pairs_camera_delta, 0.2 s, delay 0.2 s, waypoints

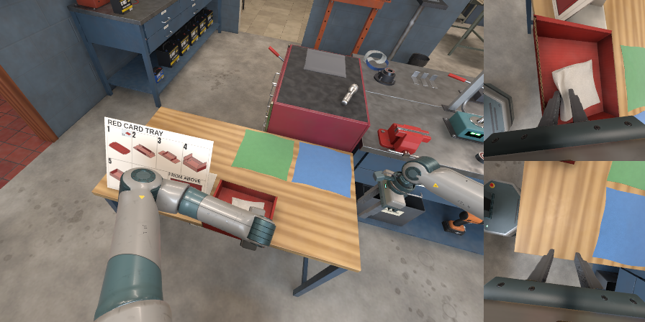R 455 176 842, -21 58 79, 25 -75 62, 52. L 16 247 865, -14 21 97, 26 -93 24, 23. Base. Camera 1650, 8 -62 -78

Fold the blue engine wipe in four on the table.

R: position x=+0 y=+0 z=+0 rotation rx=+0.0 ry=-0.1 rz=+0.2 | L: position x=+4 y=-12 z=-12 rotation rx=-0.6 ry=-0.2 rz=+0.0 grip=+1 | base forward=+0 left=+0 turn_left=+0.0
